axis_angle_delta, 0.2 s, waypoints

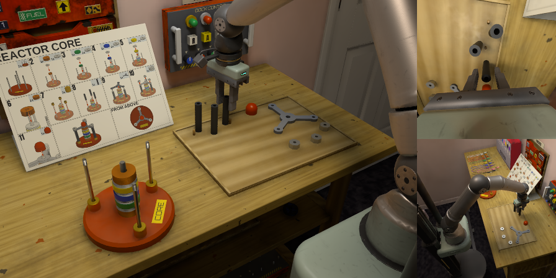R 574 62 934, 0 0 -100, 98 20 0, 37. Base. Camera -211 582 1479, 70 -42 -58, -51 -86 1

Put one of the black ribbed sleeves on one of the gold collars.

position: -0.1 0.1 -0.6; rotation: -0.10 -0.99 0.03 0.1
base: 0.0 0.0 0.0
